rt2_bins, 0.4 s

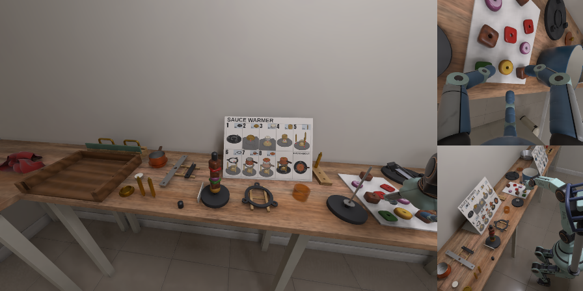R 425 -410 94, 37 -51 -78, -41 -84 35, 57, tips 0 -37 147, 32 18 147, -32 18 147. Base. Camera 100 210 478, 88 0 -47, 0 -100 0

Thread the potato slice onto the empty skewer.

0 144 101 103 128 127 128 152 128 128 128 128 128 128 128 128 128 128 128 128
